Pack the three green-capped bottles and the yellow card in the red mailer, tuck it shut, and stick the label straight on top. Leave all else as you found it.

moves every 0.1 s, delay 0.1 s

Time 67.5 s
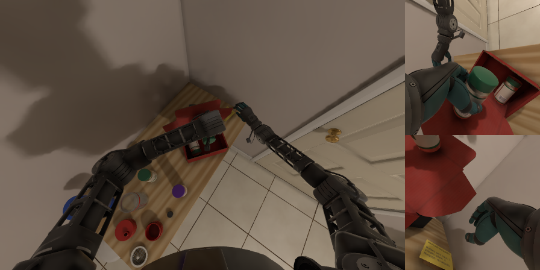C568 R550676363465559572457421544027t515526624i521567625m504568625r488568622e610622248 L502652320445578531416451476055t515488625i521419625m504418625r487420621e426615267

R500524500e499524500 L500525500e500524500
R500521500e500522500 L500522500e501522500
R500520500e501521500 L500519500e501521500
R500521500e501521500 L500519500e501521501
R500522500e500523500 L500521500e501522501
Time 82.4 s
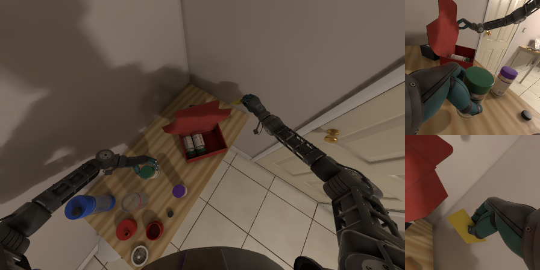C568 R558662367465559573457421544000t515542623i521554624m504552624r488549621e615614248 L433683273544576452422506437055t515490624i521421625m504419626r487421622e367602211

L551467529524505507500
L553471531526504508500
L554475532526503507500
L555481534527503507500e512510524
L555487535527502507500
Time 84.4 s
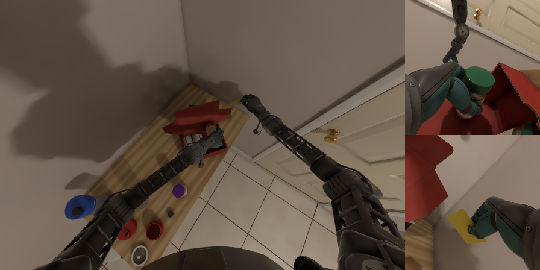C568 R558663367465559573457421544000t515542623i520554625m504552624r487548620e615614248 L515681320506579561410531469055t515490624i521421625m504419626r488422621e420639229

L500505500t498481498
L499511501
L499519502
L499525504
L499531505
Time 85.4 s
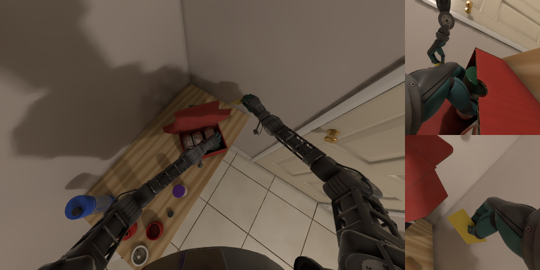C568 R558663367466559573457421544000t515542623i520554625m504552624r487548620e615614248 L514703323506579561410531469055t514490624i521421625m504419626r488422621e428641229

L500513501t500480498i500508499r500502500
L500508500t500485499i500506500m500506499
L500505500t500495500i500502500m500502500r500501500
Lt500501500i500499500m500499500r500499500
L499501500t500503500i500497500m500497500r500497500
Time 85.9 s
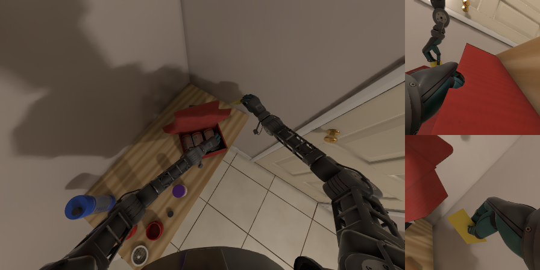C568 R558663367465559573457421544000t515542623i520554625m504552624r487548620e615614248 L515707323506579561410531469057t514491624i521421626m504419626r488420621e430641229

Lt501505500i500495500m500495500r500495500
Lt501506500i500491500m500493500r500491500
Li500494500m500495500r500493500
Lt501502500m500498500r500496500
hold
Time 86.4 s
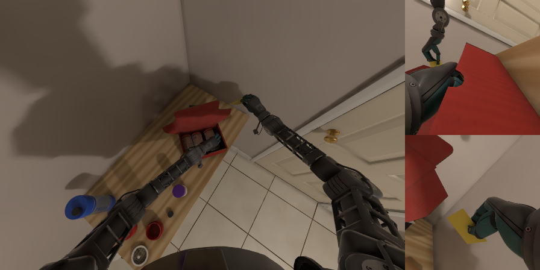C568 R558663367465559573457421544000t515542623i520554625m504552624r487548620e615614248 L514707323506579561410531469070t515497624i521412626m504412626r488411621e430641229

Lt500497500m500501500
Lt500492500i499503500m500502499
Lt501487500i499506500m500504499
Lt500501500i500499500m500499500
Lt500504500i500497500
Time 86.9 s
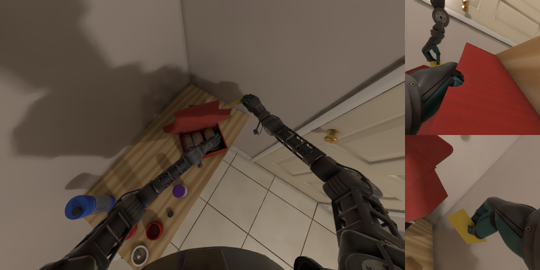C568 R558663367465559573457421544000t515542623i520554625m504552624r487548620e615614248 L514707323506579561410531469059t515489625i521416626m504414625r488411621e430641229

Lt500507500
Lt500503500
Lt500501500
hold
L500499500
L500497498
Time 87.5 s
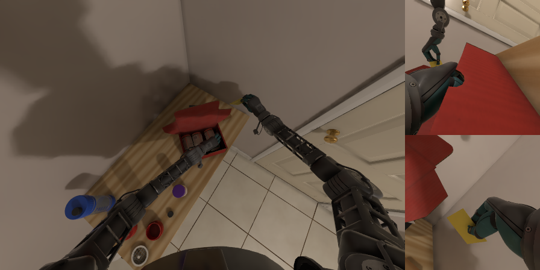C568 R558663367465559573457421544000t515542623i520554625m504552624r487548620e615614248 L514707323506579561410531469067t515495625i521412626m504412625r488411621e430641229

L500493496
L499486493
R500500498 L499478492t500499500i500499500r500501500
R502501493502500499500 L498469491499499499500t500495500i500502500m500502500
R504504486503499497500 L498461492499498499500t500501500i500499500m501500500r500502500
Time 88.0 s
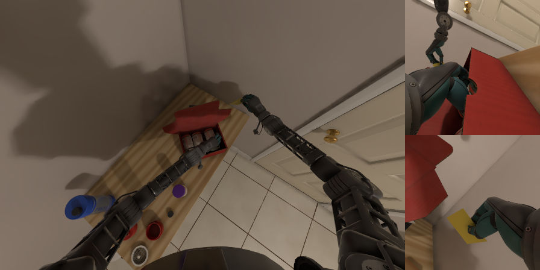C568 R558663367465559573457421544000t515542623i520554625m504552624r487548620e615614247 L514701321506579561410531469067t515494625i521412626m504412625r488412621e425641226

R506508475506499496500 L497452494497495498500t500493500i500503500m500503500
R505510464508499495500 L496447497495492496500t500498500i500503500m500503500r500503500
R501515452510499493500 L494443499492488494500t500495500i500502500m500501500
R493516446511499492500 L492442501490485493500t500490499i500505499m500504499r500505500
R481516447511501493500 L492439503489482491500t500498500i500504500m500504500
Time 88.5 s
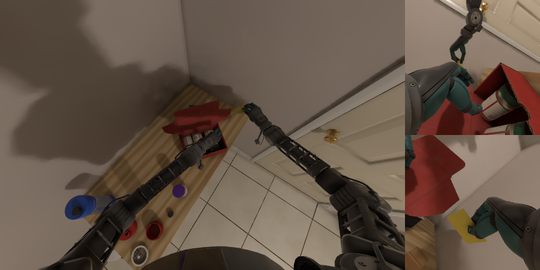C568 R560667350469553579449421533000t515542623i520554625m504552624r487548620e621618232 L512675318504584554418533454059t515489625i521415626m504415625r488415621e422642222

R469515452510503495500 L491439503487479490500t500498500i500504500m500505500r500505500e517503502
R456514459507505497500 L490439503486477489500t499500500i500501500m500500501e513497517
R448511467504507499500e470533468 L490440505486475489500t500494500i500503500m500501500r500504500e507490532
R441508475501509501500e457537469 L490444507485473489500t500497500i500505500m500505500r500504500e506485540
R438508480499511502500e444539468 L490448509485472488500t500496500i500503500m500503500r500505500e506480544
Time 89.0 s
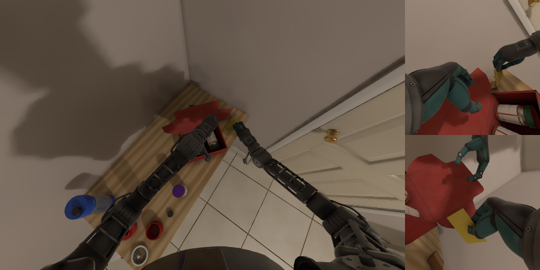C568 R541674329479544587447420527000t515542623i520554625m504552624r487548620e609633214 L507645320503594535449531420048t515482624i521420625m504419626r488421621e427639232

R436507485497513503500t499513495m500498500r501498500e430538467 L488455513485472487500t501490498i500507499m500505499e504477544
R436506489495513504500 L484463517485472487500t500496500i500505500m500505500r500505500e501473543
R442504492494512504500 L480473523485471487500i500505500m500505500e497471539
R452503495494511504500 L479480527487472487500t499500501i500504501m500504501r500504500e493470535
R466502497495509503500 L478488529489475488500t500501500i500501500m500502500r500503500e490473528
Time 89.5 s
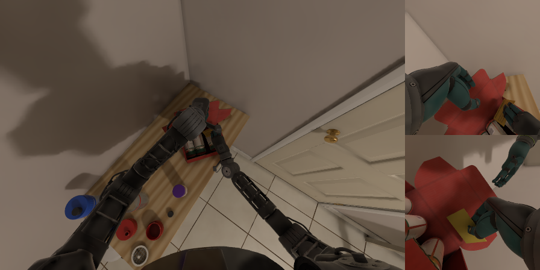C568 R511677323495549587459420543000t515542623i520554625m504552625r488549621e573646200 L500626327514598513500514401034t515477624i521428625m504427625r488428621e427626252

R477502498497506502500 L480493527491480490500t500495499i500503499m500502499e489476522
R490501499 L485497521493485493500t500500499i500501500m500501500e489480516
L490499515496490495500t500493499i500505500m500503500r500501500e490485511
R500500500i500487494r500496498 L494500508t501487497i500509498m500504499e494492505
Lt502481495i500512497m500506498e497497502
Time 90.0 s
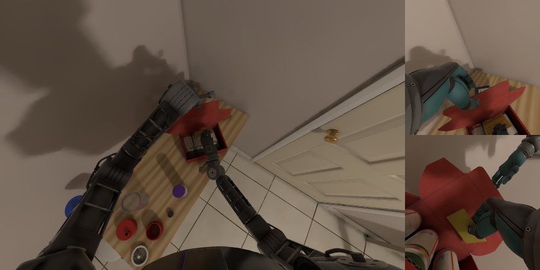C568 R503677322500552585464420549000t515542623i520554625m504552625r488549621e564647198 L492623338525596507529499404026t515473623i521433625m504430625r488431621e422617260

R500500500499500500500 L500500500500500500500t500505501i500497500m500501500
Lm500499501
hold
Li500497501
R500502500
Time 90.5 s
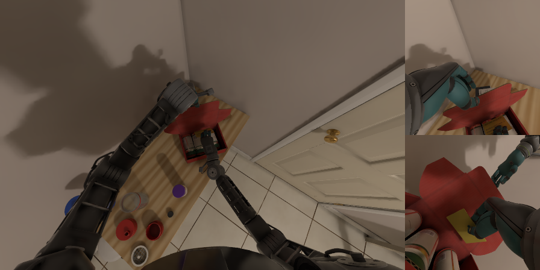C568 R503677322500553585464421550000t515542623i521554625m504552625r487548621e563647198 L492623338526596507530499405027t515474624i521432625m504432625r488431621e422617260

R500507500
R501514500501500500500
R501520500502500501500
R502523500504500501500
R502523498506500502500
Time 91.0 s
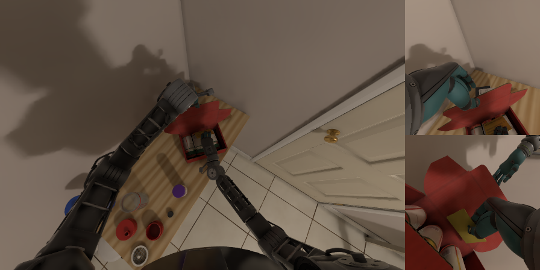C568 R503683322500551586465420548000t515542623i521554625m504552625r487548621e566647203 L492623338525596507530499405028t515475624i521431625m504432625r488431621e422617260

R502519497507500502500
R501512497507500503500t500513495
R500506499505500502500t500506498i500494498m500499499r501498499
Rt500499500i500501500m500501500r500501500
Rt500498500i500502500m500503500r500503500
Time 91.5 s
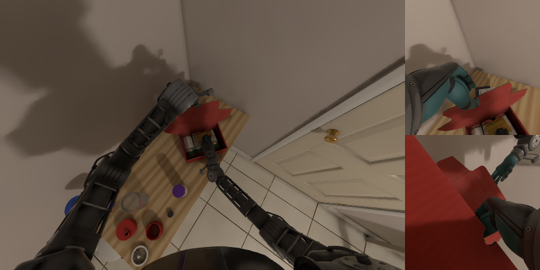C568 R504690321498542591468414539000t515542623i521554625m504552625r487548621e567647210 L492623338525596507530499405028t515475624i521431625m504432625r488431621e422617260

Rt499496500i500504500m500505500r500504500
Rt499493500i500507500m500509500r500511500
Rt500492500r500510500
Rt500495501i500503500r500509500
Rt500497501
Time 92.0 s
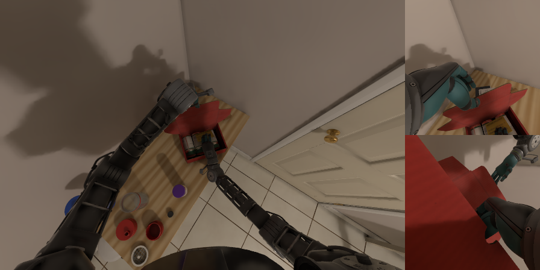C568 R504690321498542591468414539013t515534623i521562625m504561625r487559621e567647210 L492623338525596507530499405028t515475624i521431625m504432625r488431621e422617260

hold
hold
hold
R500499497 L500504500i500501500
R501498493 L500508500r500502500
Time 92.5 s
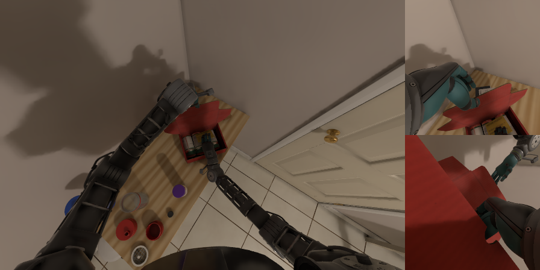C568 R504690321498542591468414539015t515532624i521561625m504562625r487562621e567647209 L492623338525596507530499405028t515475624i521431625m504432625r488431621e422617260

R501493488 L500513499t500495500i500503500m500501500
R502487486500499500500i500501500 L500517500500500501500t500497500m500503500r500503500
R504478486499498502500 L500520500t500496500i500503500m500501500
R509471489497496504500t500499500i500502500m500501500r500501500 L501520500t500499500m500503500r500502500
R517464499494491507500 L501515499t500496499i500503499m500501499
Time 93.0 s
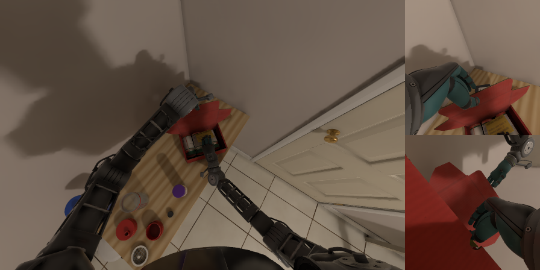C568 R505683315496543590469414540016t515532624i521562625m504562625r487562621e573646200 L492630338524597507530499404021t515471624i521435625m504434625r488434621e421620257

R525460510490486510500t500497500i500503500m500503500r500503500e544491495 L501510500t500497500i500505500m500504500r500504500
R534458523484482513500e553487508 Lm500504500r500504500
R537460528479479515500t500496500i500503501m500504500r500504500e552485518 L500501500r500505500
R534463529478480513500e528491515 L500500500t500498501i500505500m500504500r500505500
R530469525477482509500e506499513 Lt500497500i500505500m500504500r500505500
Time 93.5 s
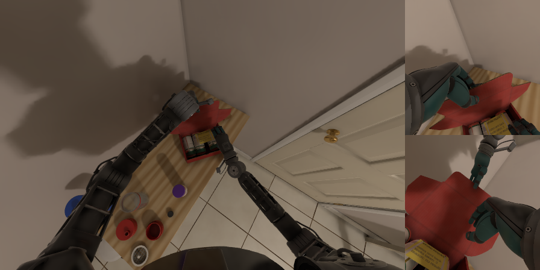C568 R519665323463560570472420554023t515528624i521566625m504566625r487566621e594641203 L492634338525597507530499404013t515468624i521440625m504439625r488440621e421621256

R526474523476484505500t500498500i500501500m500502500r500502500e497502521 Lt500496500i500505500m500504500r500505500
R528476528471488500500m500501500e500500540 Lt499495500i500506500m500505500r500505500
R527476534468492496500i500502500m500501500 Li500506500m500505500r500505500
R524481539465498492500 Lt500496500m500505500r500504500
R521486541465503490500 Lt500500499i500502499m500505500
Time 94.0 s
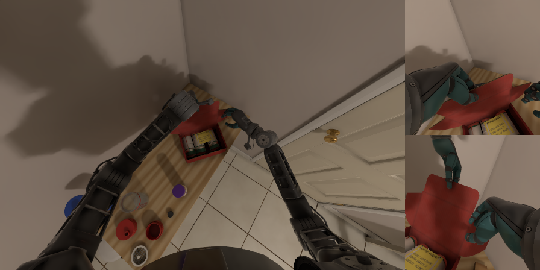C568 R532652336450583526461452579028t514526624i521568626m504568625r487569621e594639225 L492634338524597507530500404002t515463625i521447626m504446625r488447622e421621256

R516490540469508488500 Lt501494498i500505498m500500499r500505500
R511493534475509489500 Lt501487495i500507497m500500498r500502499
R506497525483508491500 Lt502479493i499508497m500502498r500503499
R503499517490506494500 Li499506497m500502499
R501500508 Li499507497
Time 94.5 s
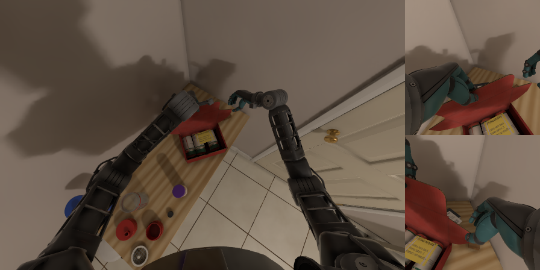C568 R539649351466594492468497595028t514526624i521569626m504568625r487569621e591629251 L492634338524597507530500404000t515463624i521451625m504449624r487450622e421621256

R500500502499501499500 Lt502482493
Lm500502499
hold
hold
R500500500 L500500499504500501500
L500500497508500502500
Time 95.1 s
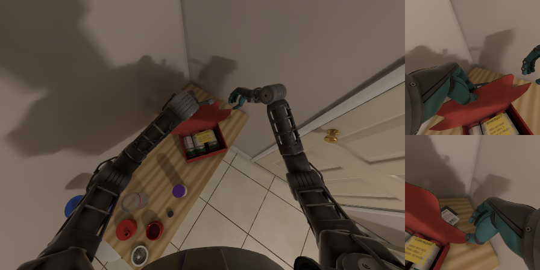C568 R539649353467594491470499595028t514526624i521569626m504568625r487569621e590629252 L492634338524597507530500404000t515463624i520450625m504449624r487449622e421621256

L501501493515500504500
L502502490522500507500
L503503487527499508500e485510483
L504505484530499509500e485510481
L505509481532500510500e488512479
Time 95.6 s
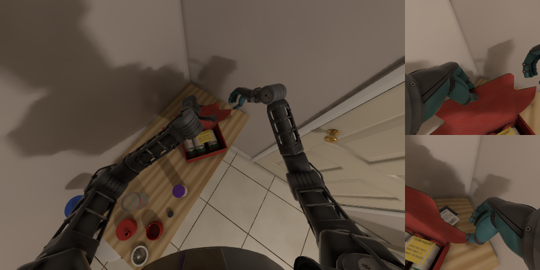C568 R540649353467594491470499595028t514526624i521569626m504568625r487569621e591629252 L493634335515591540528534410000t515463624i520450625m504449623r487450622e415625249

L507515476532500510500e491513478
L507523474532500510500e495514478
L507531474531499510500e500513480
L505538479531499510500e506512485
L503541484532499510500t501483494i500509496r501504498e513510492
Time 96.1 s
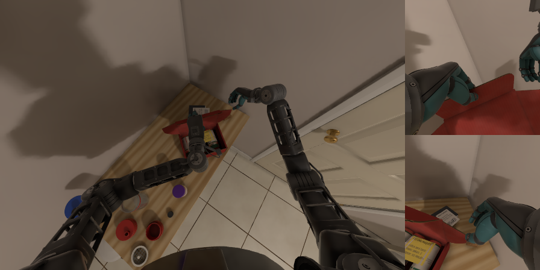C568 R540649353467594491470499595028t514526624i521569626m504568625r487569621e590629252 L496641324502558582518580443000t515462624i520450626m504448624r487449622e413632239

L501539491531500510500
L500535496528500509500t501483494i499507497
L499528499521500507500t500492497i499503499m500502499r500503499
L499520500513500504500t500499500i499500500m500501500r500501500
Lt501501500i500498501m500500499r500500499
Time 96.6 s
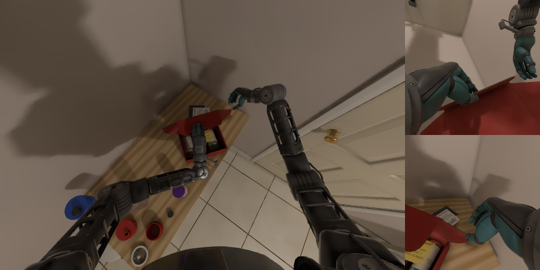C568 R540649353467594491470499595028t514526624i521569626m504568625r487569621e590629252 L497653322496513599504599487002t514464624i521449626m503446624r487446623e423635240

L498503500498500499500t501499500m500501499r500502499
L499498499494500498500t501500499i500499500m500500499r500500499
L499496499493500498500i500499500
L499497499494500499500t500506499i500488499m500493500r501493499
L498498500496500499500t500507500i500486499m501492501r501492499
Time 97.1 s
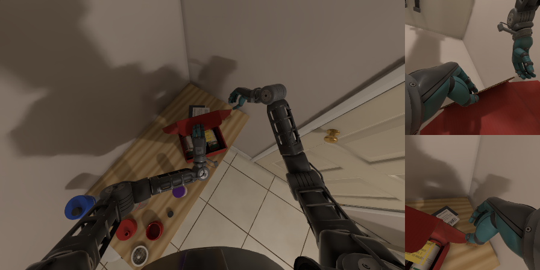C568 R539649353467594491470499595028t514526624i521569626m504568625r487569621e590629252 L498653321497517599505599484005t515466624i521448626m503445624r487444622e421634239

L499500501498499499500t500504500i500486498m500493501r501493499
Lt500499500i500493498m501496501r501494499
Li500501500
L499500500i500504500r500499499
Li500504501m500502500r500503500
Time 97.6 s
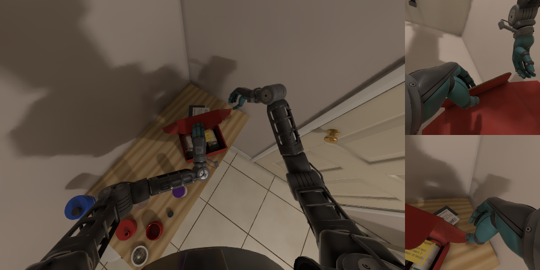C568 R539649353467594491470499595028t514526624i521569626m504568625r487569621e590629252 L497653321497519598506598481021t515470624i521434625m504434626r488433621e421635239

Li500503500r499504500
Li500503500m500503499
Li500503500m500503499r500503500
Lm500503499r500503500
Lr500503500
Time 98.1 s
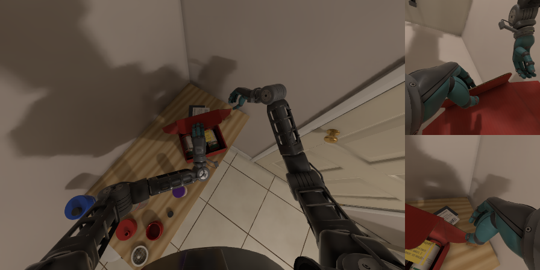C568 R539649353467594491470499595028t514526624i521569626m504568625r487569621e591629252 L497653321497519598506598481018t515469624i521437626m504436625r487436622e421635239

Lm500503499r500503500
Li501502499
L500500499i501501500m499502500r500502500
L501499495499500500500
L503496491496500499500t500502500i500498500m499499500r500499500
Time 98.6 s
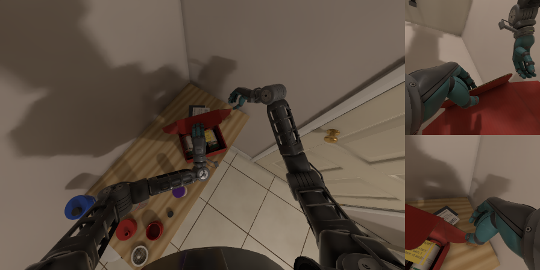C568 R539649353467594491470499595028t514526624i521569626m504568625r487569621e591629252 L497652321496519598506598481016t515469624i522439625m504437625r487437622e420635238

L503490486493499500500r500499499
L501482483490497501500t500503500i499496499m500497499r500497499
L495472483485494502500i499497500m501497499r500497499e485499493
L488463487479491503500t500502500i499497500m501497500r500497500e485498495
L477457496473489504500e487496498
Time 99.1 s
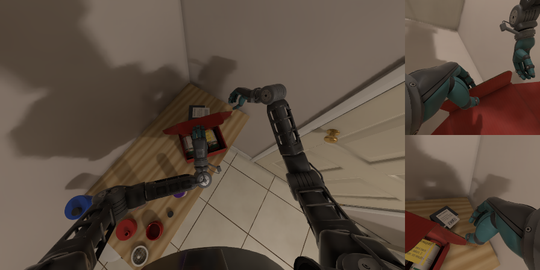C568 R540649352467594491470499595028t514526624i521569626m504568625r487569621e591629252 L497644313490536593506593464023t515472624i521434625m504434625r487434621e415635235

L467459505469488503500t500502500i500498500r500498500e491496501
L457466512468488499500e492494505
L451479517468489495500m500499500
L445494520468492490500
L444508521469495486500
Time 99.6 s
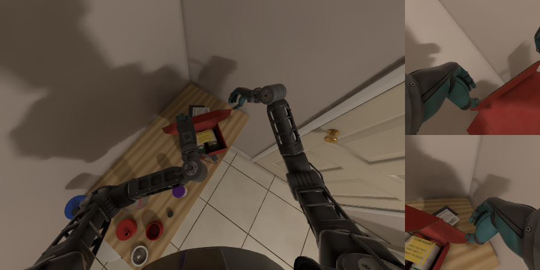C568 R539649353467594491470499595028t514526624i521569626m504568625r487569621e590629252 L476630317477579557519562424027t515474624i521432625m504432625r487432621e409632236

L445521520471499482500e471491488
L450529517474501480500e470491484
L457532513478503480500e473492482
L468530508483504482500e479495484
L479523505488503487500
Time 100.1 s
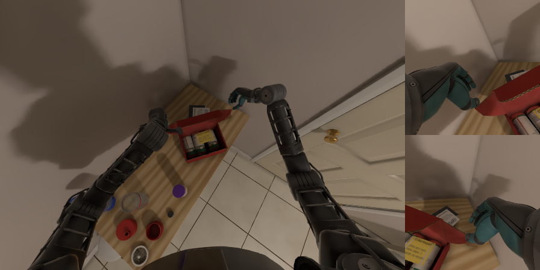C568 R539649353467594491470499595028t514526624i521569626m504568625r487569621e591629252 L452643324506599515531513406027t515474624i521432625m504432625r487432621e396628229

L487515503493502492500
L495507501497501496500
hold
L500500500
hold
